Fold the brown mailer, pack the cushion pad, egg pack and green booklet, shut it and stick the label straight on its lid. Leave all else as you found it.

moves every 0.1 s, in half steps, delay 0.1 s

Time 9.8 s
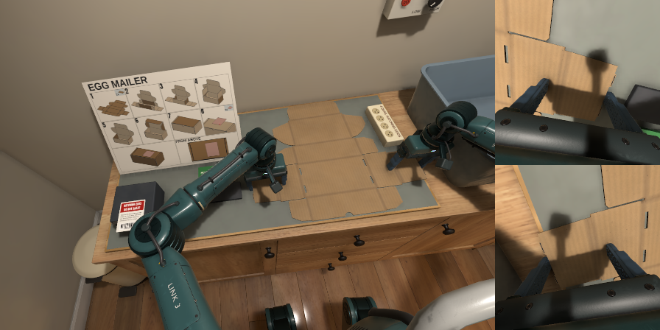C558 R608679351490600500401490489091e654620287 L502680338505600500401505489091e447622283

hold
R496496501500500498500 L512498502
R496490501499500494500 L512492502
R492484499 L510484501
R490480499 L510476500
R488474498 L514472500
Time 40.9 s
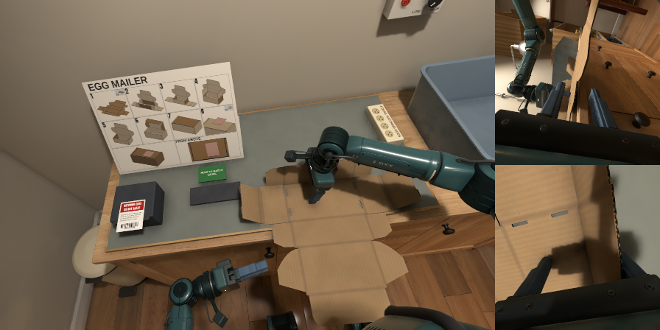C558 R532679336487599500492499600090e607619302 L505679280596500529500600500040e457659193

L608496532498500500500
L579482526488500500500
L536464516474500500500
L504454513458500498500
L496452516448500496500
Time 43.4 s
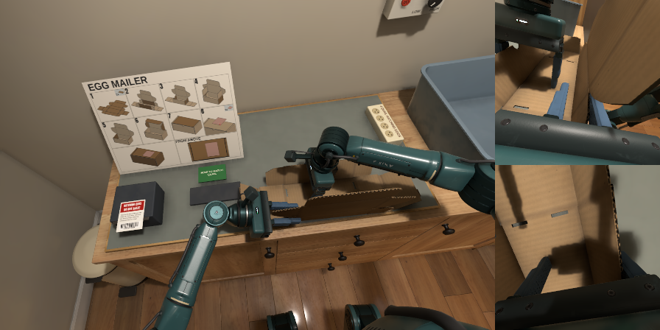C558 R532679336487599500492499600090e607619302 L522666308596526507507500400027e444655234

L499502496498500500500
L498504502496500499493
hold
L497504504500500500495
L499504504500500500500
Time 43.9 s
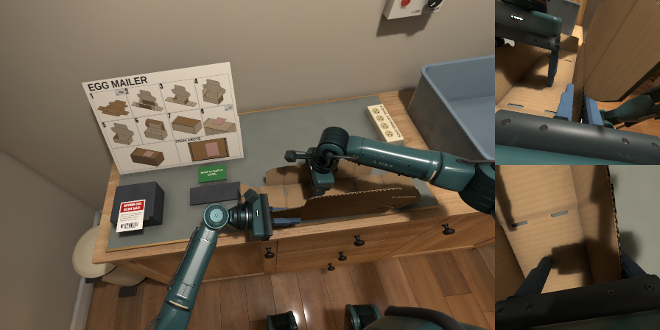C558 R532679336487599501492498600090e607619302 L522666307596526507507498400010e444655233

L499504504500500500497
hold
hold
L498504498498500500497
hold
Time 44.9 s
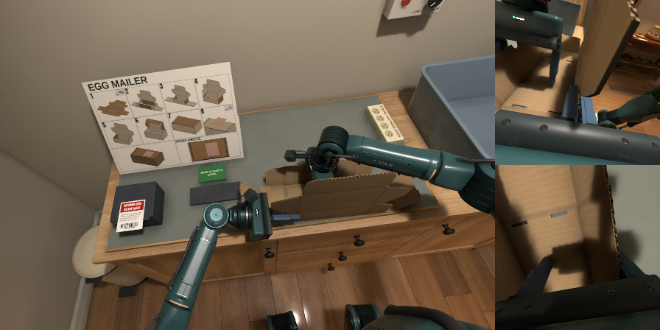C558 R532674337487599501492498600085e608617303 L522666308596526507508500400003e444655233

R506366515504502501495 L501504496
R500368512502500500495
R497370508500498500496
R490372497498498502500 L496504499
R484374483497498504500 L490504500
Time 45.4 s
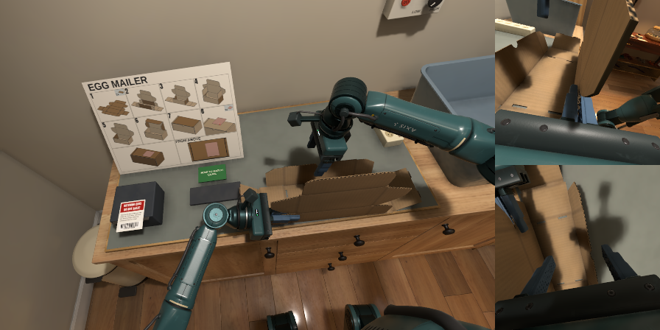C558 R532643339486599502492497600076e608603306 L522666308596526507507500400003e444655233

R480376471497498504500 L486504502498498502500
R476380458497498506500 L481504503498496502500
R474390442495498505500e488436496 L481502503
R479404422495498505500e499430494 L481502503498496500500
R489448409e517446492 L486502502
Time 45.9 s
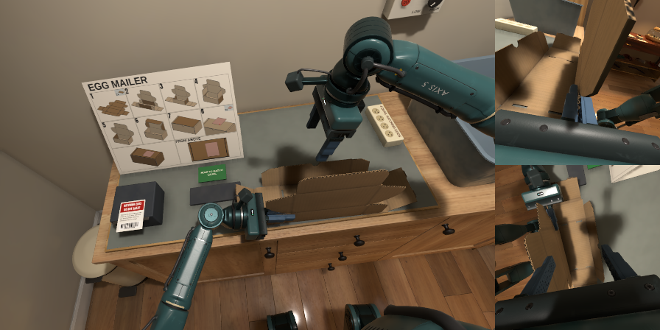C558 R526609326481598499491500600076e604583306 L518666308596526508509499400003e443654232

R500510405498498502500e533488497 L490502500
R507560426e530528502
R506578458
R502566484
R501534496
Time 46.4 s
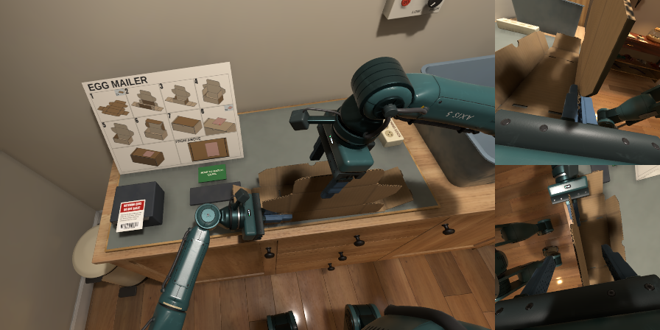C558 R527619311480598498490500599076e610587306 L517666308596526509509499400003e442654232

hold
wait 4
R498498500
hold
hold
hold
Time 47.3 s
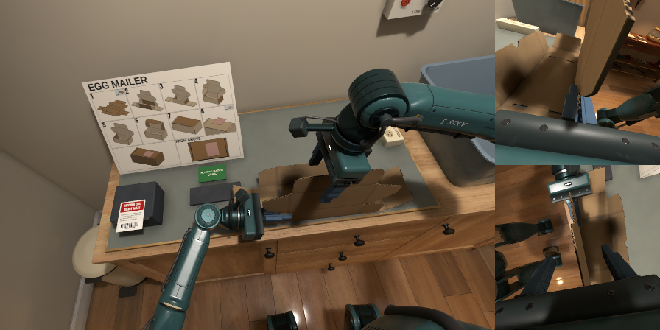C558 R527620310480598498490500599076e610587306 L517666308596526509509499400003e442654232

R503530494504500501493
R504558486508502501500
R506558477
R505540468502500500493
R505528454492498499500
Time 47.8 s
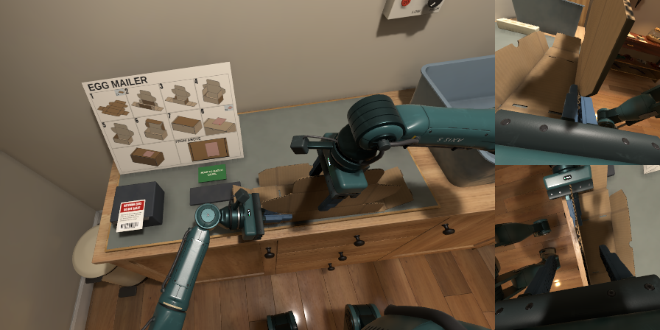C558 R527629308479598501490497599069e613591306 L517666308596526509509499400003e442654232

R504524444482496497493
R505524442482496497500
R506528444486496498493
R506534448490498499500
R505538454492498499493
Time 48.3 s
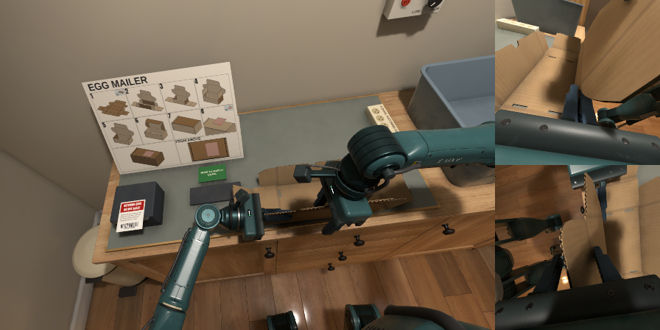C558 R529636293481598490488508599049e613597306 L517666308596526509509499400003e442654231

R503536464494498499500
R502534474494500499493
R502524486494500499500
R502508498500500500493
R505478521520504503500
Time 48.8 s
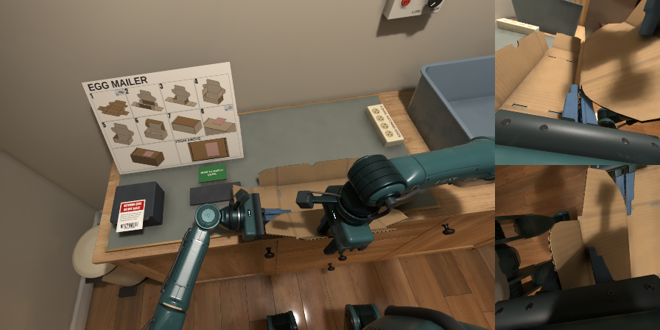C558 R529643286481597487487511599037e613601306 L517666308596526509509499400003e442654232

R510448538538508504493
R526422542540508504500
R543408535528506504493
R573414525514504504500
R601434517501500506493
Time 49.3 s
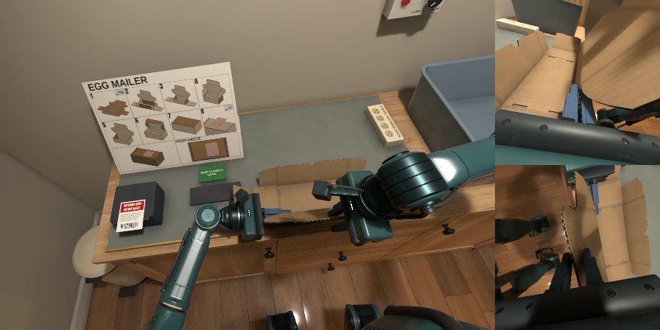C558 R536626294478596514493484599018e623587304 L517666308596526509509499400003e442654232

R616458519494498511500
R622480524489496517500
R621500530487496520500 L500502502
R616514536485496522500
R612528537484494524500
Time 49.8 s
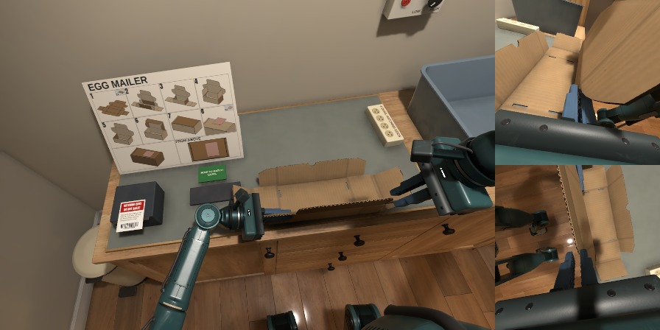C558 R567619301464593506492490599011e659595283 L517666308596526509509499400003e442654232

R608540536486494526503
R600558531488496528500
R587576525490496529497
R563598513492498525500
R538614504497500522500
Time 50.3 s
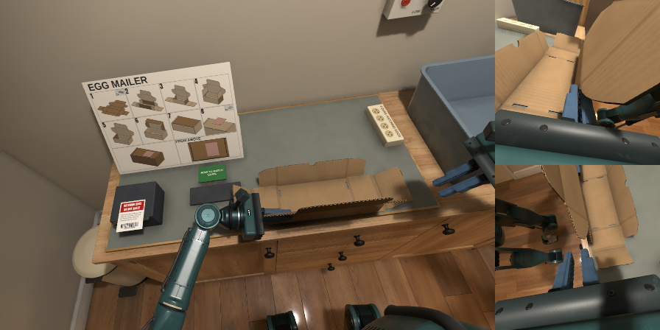C558 R591631308444583495490499599009e675600259 L517666308596526509509499400003e442654232

R509622495498500516500
R483622489498500512500
R447612488e486536528
R423596488
R418568496502500500500
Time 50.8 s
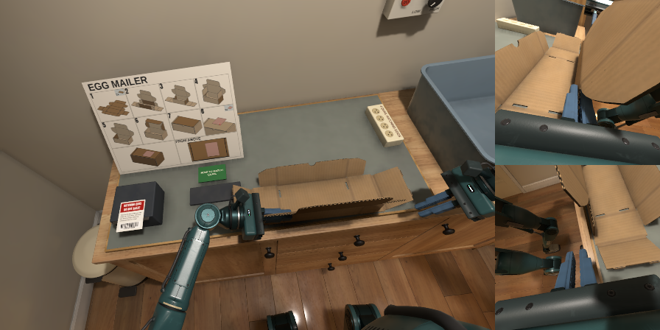C558 R592662307434574492489501599009e676606254 L517666308596526509509499400003e442654232

R430548498
R460524500
R486508500
hold
R500500500
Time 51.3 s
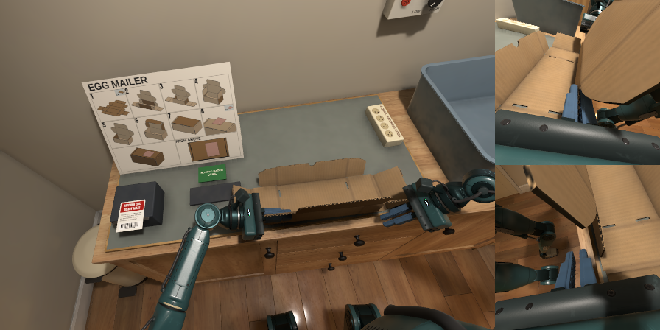C558 R577673306434574493489500599009e670614263 L517666308596526509509499400003e442654232

R499500506500500500497
R491500533
R483498560500502500500
R480498568500498500497
R483498560500492500500
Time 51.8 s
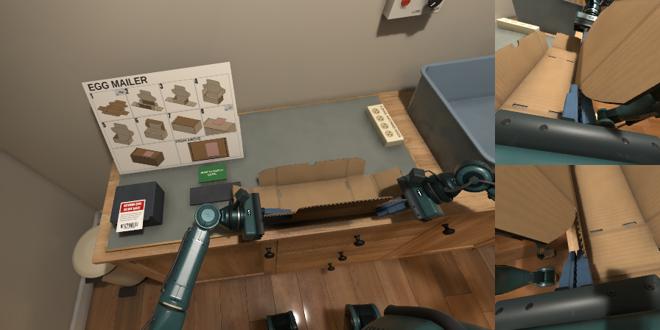C558 R575673315434575492489500599000e666617269 L516666309596526510510499401003e442654231

R472498550502482500500
R457498544502472500500
R445500530502464500500
R441500513500464500500
R446500498500468500500
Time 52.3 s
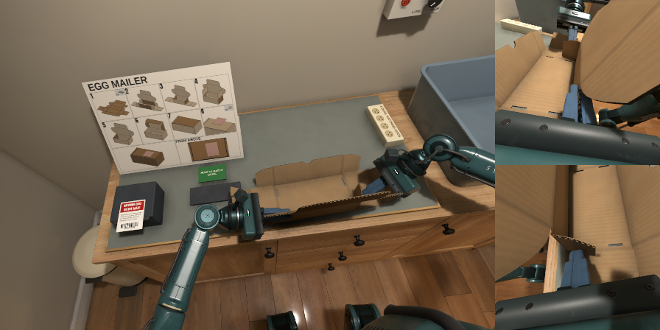C558 R564673324438575476465501594000e650622284 L516666309596526511511499401003e442654231

R455500491502474500500
R462500482502480500500
R467500477500484500500e480498515
R476500474
R483500477
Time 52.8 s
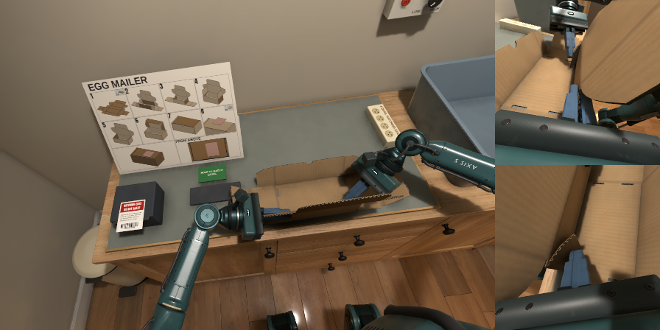C558 R554673320443575466449500586000e643623289 L516666309596526510510499401003e442654231

R492502483
R499502494
R505500519
R516496543500504500500
R537494562500512500500
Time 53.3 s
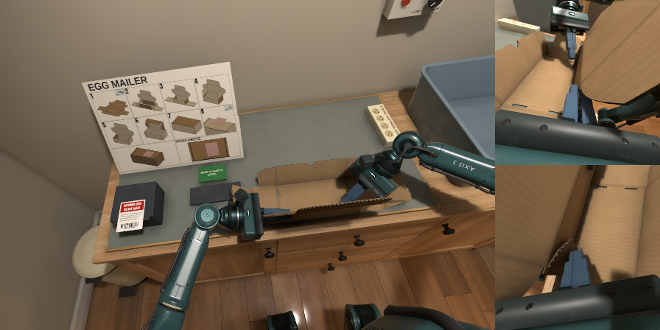C558 R555672322443575467450500587000e642623290 L516666308596526509510499400003e442654232

R557494565502518498500
R579496554506530489500
R591498542509540477500
R585500541509542469500
R569500551507536469500
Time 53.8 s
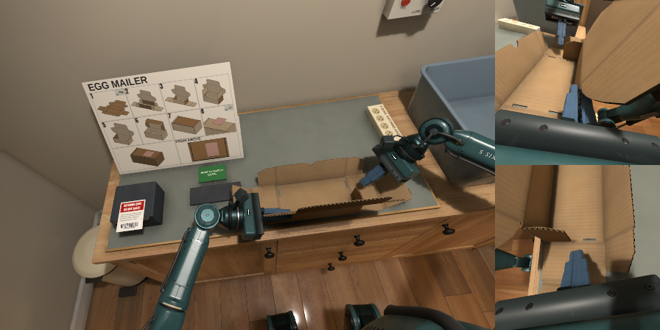C558 R575672336447584487476500597000e652617285 L517666308596526509510499401003e442654232

R543500563504526476500
R522500568502518488500
R505502545501510496500
R501500518
hold
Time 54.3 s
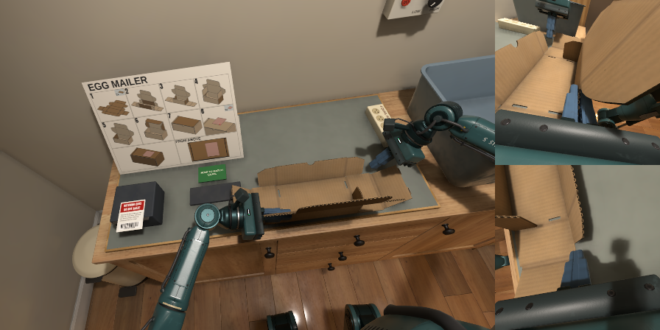C558 R580672348455589495491501600000e648614289 L517666308596526509510499400003e442654232

R500500500
R497502504
R492504529500500502500
R478506551499500504500
R456518538501500508500
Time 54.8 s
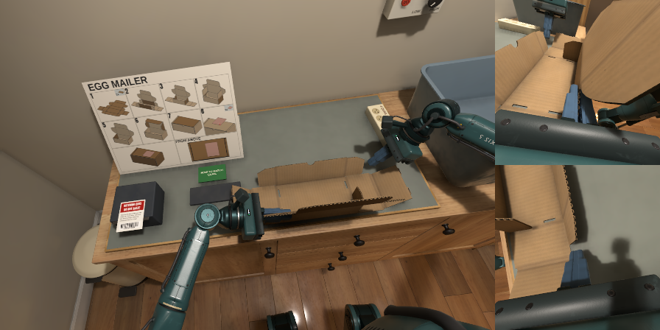C558 R578672353454589495491501600000e643615292 L517666308596526509510499400003e442654232

R445528504500500512500
R464516472
R493494454501500504500
R496486443498500512500
R496482445497500520500
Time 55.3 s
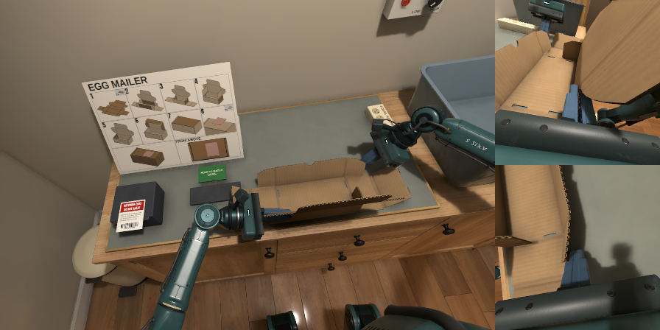C558 R572674347447584495491500600000e645618289 L516666308596526509510499401003e442654231

R486482447498504526500
R469484449498508526500e538506465
R454494455498514516500e521504479
R446500468499520506500
R444508483500526502500
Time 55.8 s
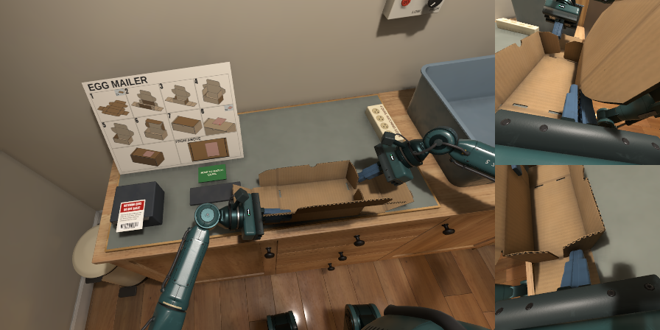C558 R563671336434575501501500600000e653620282 L517666308596526509509498400003e442654232

R448510498500528500500
R452512511498528500500
R459512520498528500500
R470512524500522502500
R480510523500516502500
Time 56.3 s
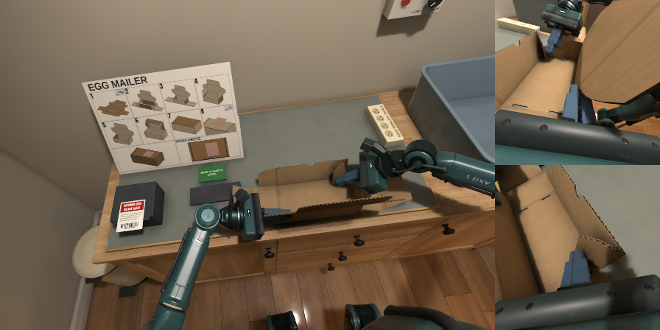C558 R552674338435575516524500597000e648622286 L517666308596526509510499400003e442654232

R489508517500510500500
R499504508500502500500
R524494491502488500500
R552486477500478500500
R571478470500472500500
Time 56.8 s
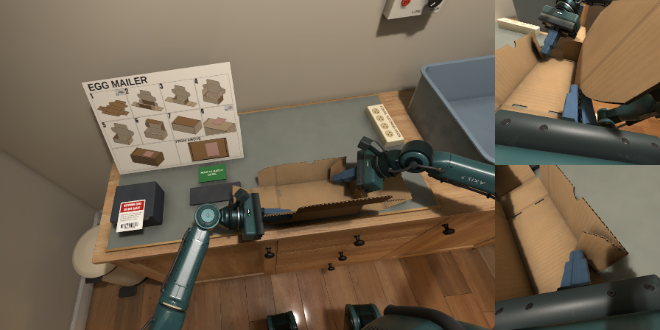C558 R555673338435574514521500598000e650621284 L517666308596526509510499400003e442654232

R575474471500472500500
R550480479500482500500
hold
hold
R500500502
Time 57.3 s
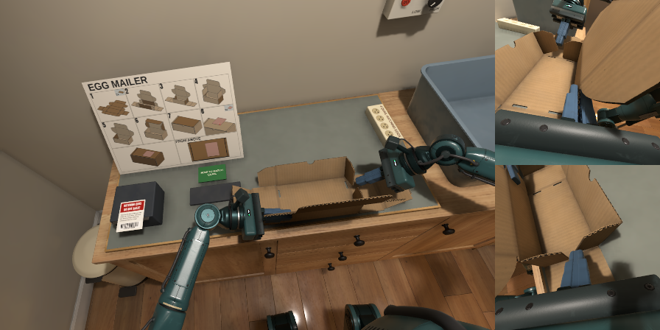C558 R566669334433574505508500600000e657619279 L517666308596526509510499400003e442654232

hold
hold
R518462503503472494530
R534426503504444488500
R526418504504422484500
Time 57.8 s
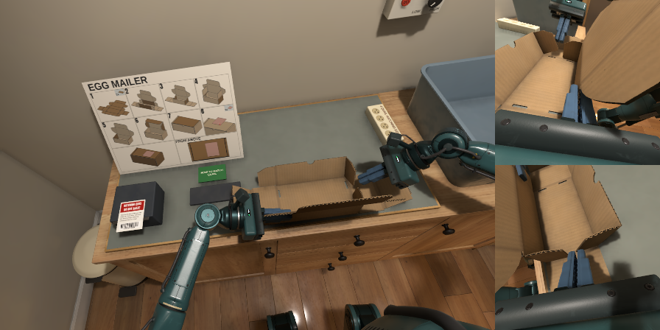C558 R569662335437577494490499599012e655615282 L517666308596526509510499400003e442654232

R506440501505412481500
R490456502507406481500
R486466502507404481500
R484474502505402482500
R480480499502404488500e391450552
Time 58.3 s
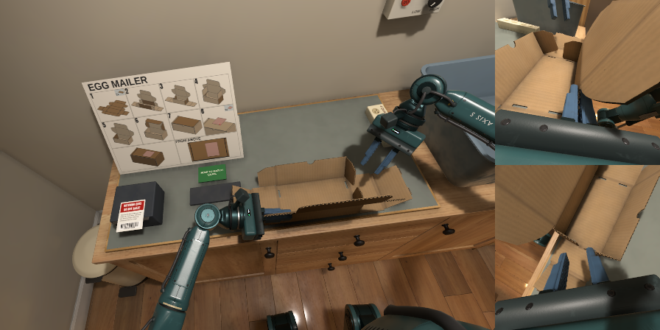C558 R568650335471586458420502560030e632607300 L517666308596526509510499400003e442654232

R477494492496404497500e397448539
R479510489491408505500e403454528
R483532489487428508500e417484516
R489542492487452508500
R495534493491476505500
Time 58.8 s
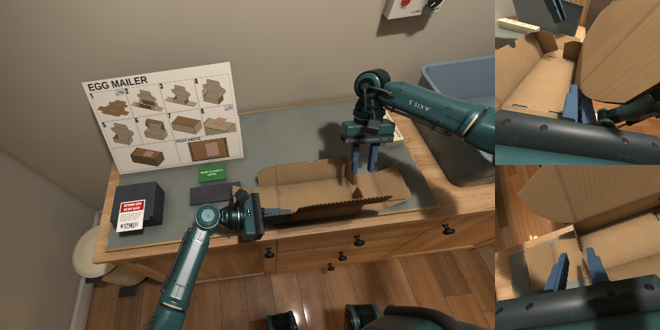C558 R563653332503583444400501497030e612599306 L517666308596526509510499400003e442654232

hold
R498502500
hold
R498506502500500500500
R500532500496498499500
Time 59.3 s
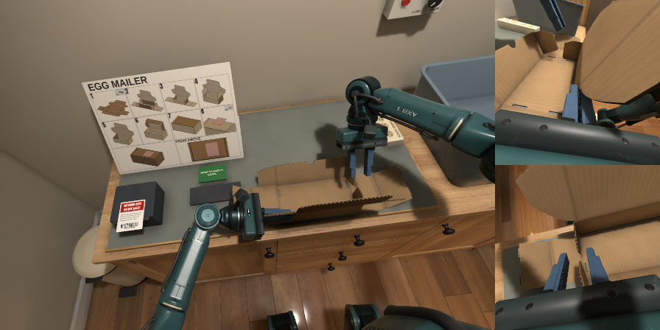C558 R563656332506581442400500490030e608602306 L517666308596526509510499400003e442654232

R500562500492498499500
R500576500
R498572500
R500554500
R500536500
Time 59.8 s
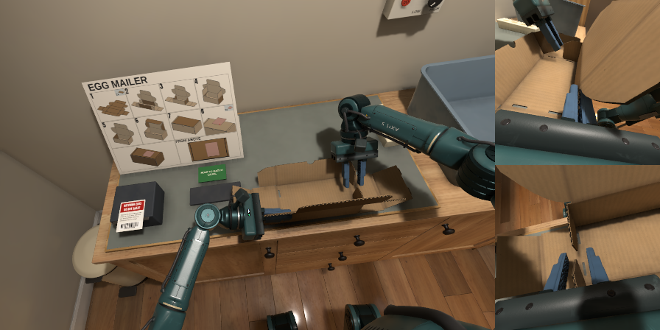C558 R563673331507579439401500489030e601610305 L517666308596526509510499400003e442654232

R501520494
R502508486
R503500480
R502500474
R502502470
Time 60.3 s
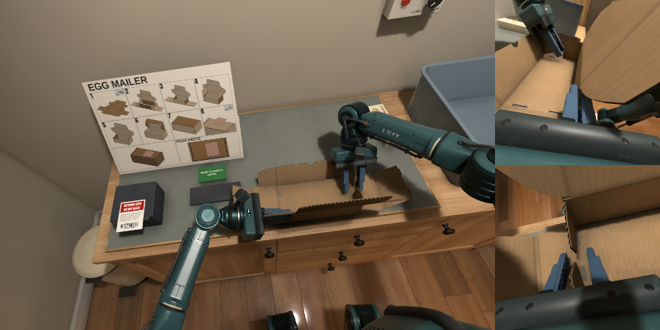C558 R563674328507580440401500489030e605611305 L517666308596526509510499400003e442654232

R504504470
R504506474
R503508478
hold
hold
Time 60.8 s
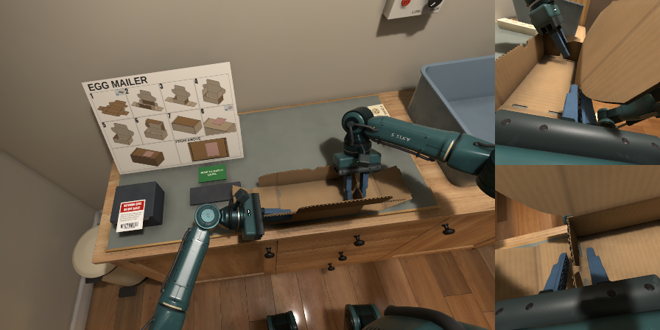C558 R563674324506581441401500489030e612611304 L517666308596526509510499400003e442654232

hold
R503510494494500499493
hold
hold
R503508494492500497493
hold
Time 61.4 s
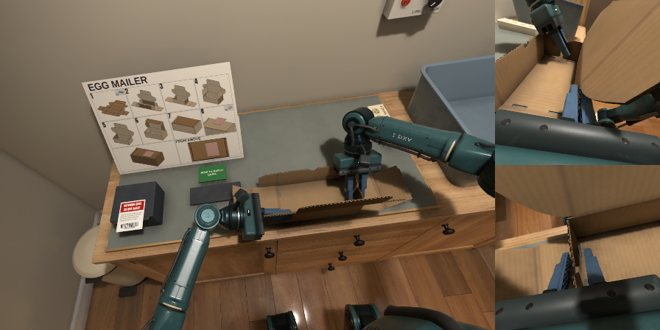C558 R563674324506581441401499489016e612611304 L517666308596526509510499400003e442654232

R503510494494500497494
hold
R503510494494500497497
hold
R503510494494500499497
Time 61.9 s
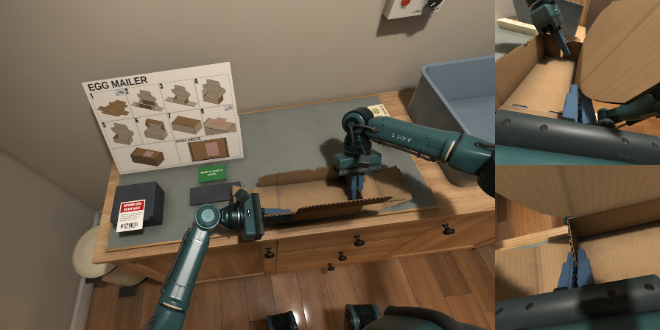C558 R563674324506581441401500489004e612611304 L517666308596526509510499400003e442654232

hold
hold
L500502500498500500523
hold
R503508494494498497504
L502500502500500500500
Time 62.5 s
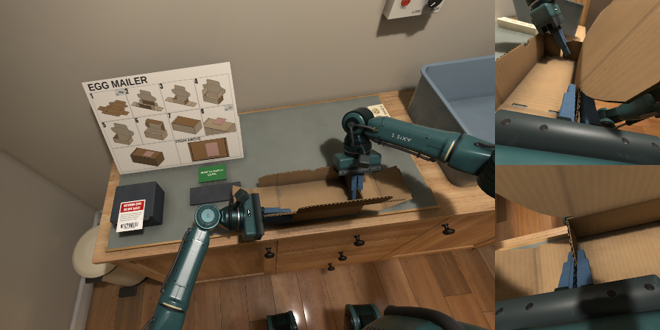C558 R563674324506581441401499490002e612611304 L517667308596526509510498400018e442654232

hold
hold
hold
hold
L458490496
L417478490
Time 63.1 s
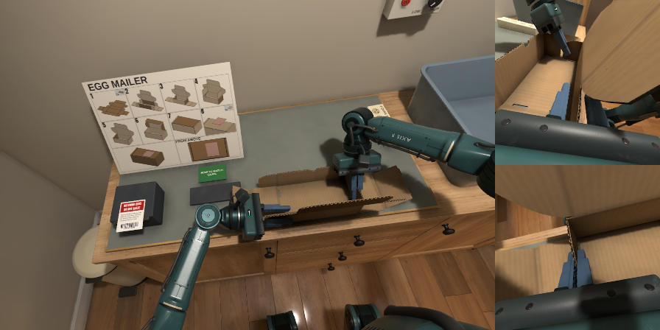C558 R563674324506581441401500489003e612611304 L514666308596526509510498400026e441653231

L395476482
L407480476500500502500
L435498464500500516500
L468514457497502532500
L492524460497502544500
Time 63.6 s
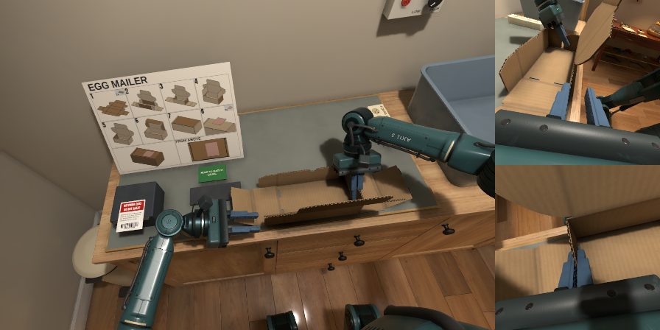C558 R563674324506581441401500489003e612611304 L494663300592537509510499401026e429642222

L502526472497500550500
L513530482496500552500
L524534489497500548500
L534534501497498536500
L541530508499498522500
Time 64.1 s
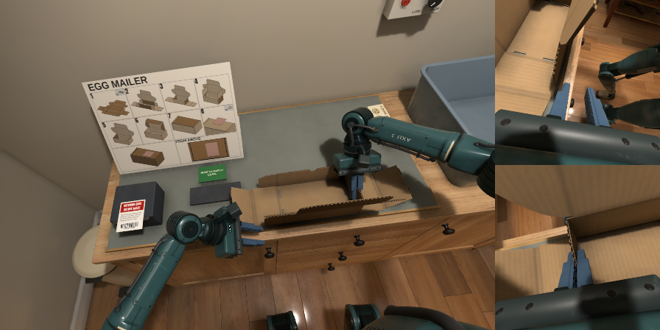C558 R563674324506581441401500489003e611611304 L499671296570572507510500401026e425636226

L529518506
hold
L502502502500500500500
hold
hold
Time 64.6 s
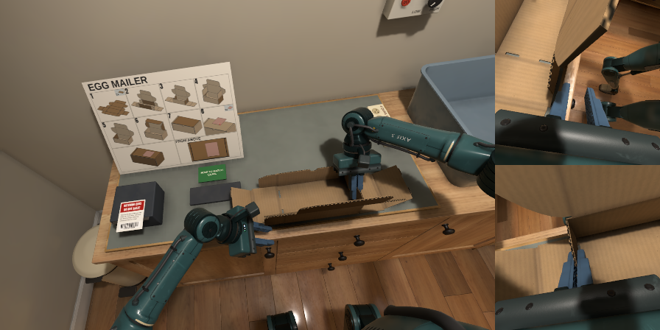C558 R563674324506581441401500489003e612611304 L503674296566574507510500401026e427639229

L499498534500500500493
L500498567
R503508494494500499500 L503498575498502500500
L507500564500508500493
L518500555500518500500
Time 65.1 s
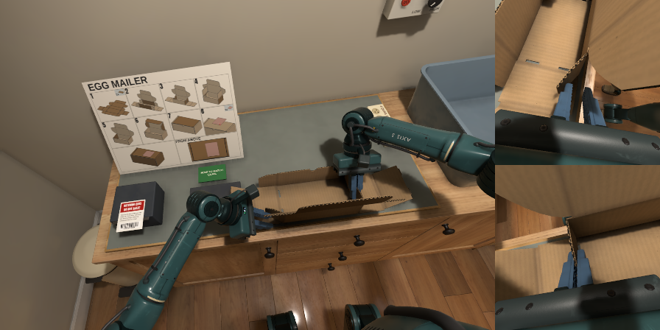C558 R563674324505581441400500491003e612611304 L503673310567574505508500400011e433642240

L531500551500528500496
L547500539500534500500
L555500524502536500497
L553500510502532500500
L547500499500526500500
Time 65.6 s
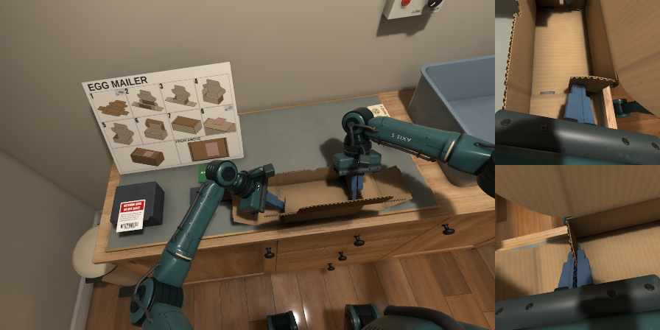C558 R563674324506581441401500489003e612611304 L514673318565574486479500402000e446643259

L540502490500518500500
L535502485500514500500
L527502480500508500500
L521500481
L512500486500500500500
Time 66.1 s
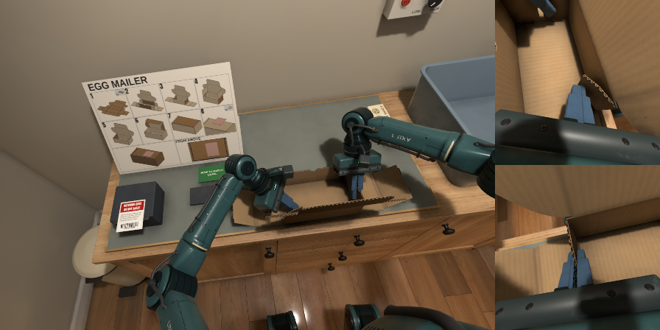C558 R563674324506581441401500489003e612611304 L522673314563574479468500405000e450644262

L503500496
L489498519500498500500
L476496541500494500500
L454494554500490500500
L431494552500482502500
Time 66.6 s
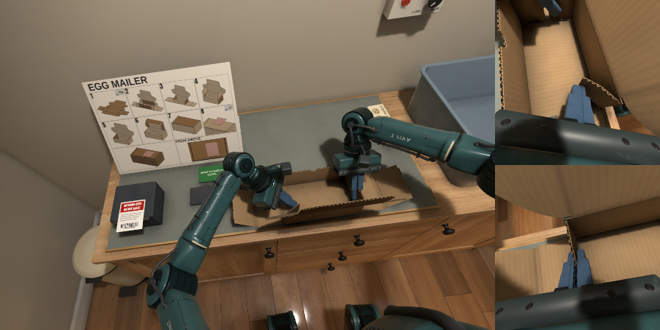C558 R563674324506581441401500489003e612611304 L518673320564575481471500404000e450642264

L411496539502470512500
L401498524504458525500
L407500525503458533500
L422500537501464533500
L447500555501474522500
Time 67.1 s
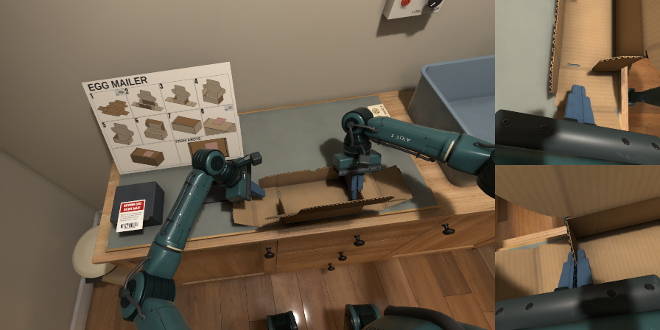C558 R563674324506581441401500489003e611611304 L495672329550587501503500400000e440637260

L468500562500482512500
L485500544
hold
L500502502
hold
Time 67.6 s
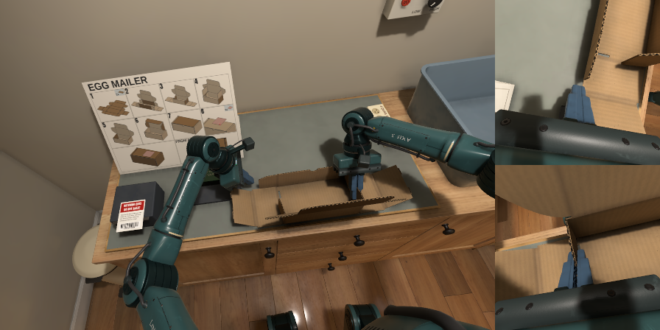C558 R563674324506581441401500489003e612611304 L490672337545589505511500401000e442635264

hold
hold
L503502531500498498500
L512504556501498496500
L536508542499500492500
L556510504500500488500
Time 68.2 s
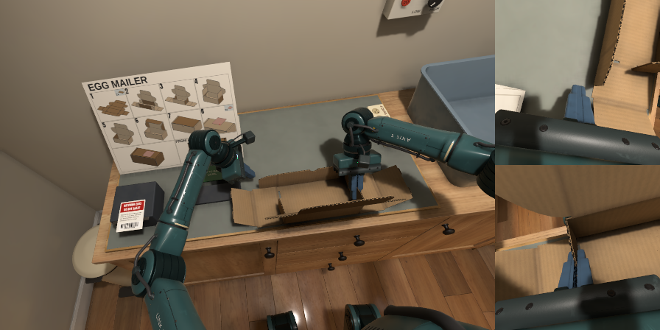C558 R563674324506581441401500489003e612611304 L494673345547588505511500401000e448634270

L543508470501500492500
L518502450503500496500
L504500444502500488500
L510500445501500478500
L524502451502498474500
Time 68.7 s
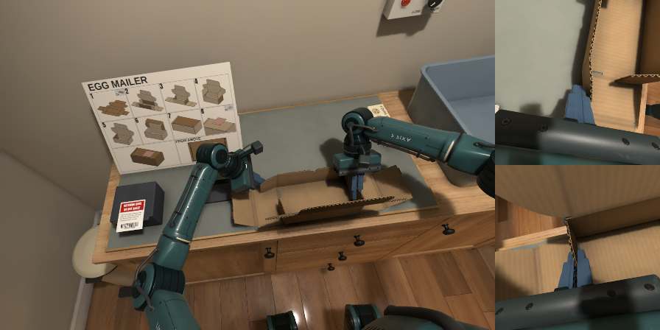C558 R563674324507581441401500488003e611611304 L500673333557582507512500401000e443640260

L539504455504492476500
L551502467502486484500
R501508496 L558500480499480494500
L557502498498476498500e511514496
L553504512500472500500
